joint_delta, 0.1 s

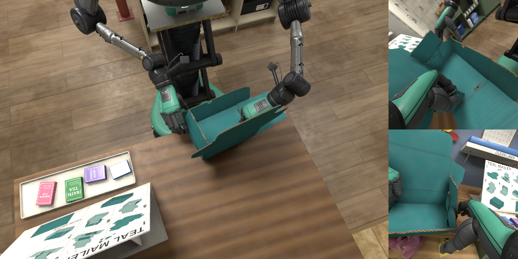R joints -24 27 -22 134 -21 -45 69, 375 -115 859, 38 36 -85, 91 -29 29, 91, tips 15 -6 124, 19 102 125, 4 99 125, -13 100 122, -28 99 105. L joints 30 33 -35 95 72 -76 -61, 448 99 844, 7 -2 -100, 1 100 -2, 0, tips 19 -40 123, 22 -53 126, 5 -48 123, -11 -43 119, -24 -48 109. Torso joints 305. Base. Camera 700 -198 1598, -35 12 -93, 31 95 1

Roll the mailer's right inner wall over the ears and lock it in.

R512506496497514499493498t500501500i507495502m500500500r500499500l500500500 L504493493481501496493501t501470484i497521490m500505497r500499500l497499500 B500500500
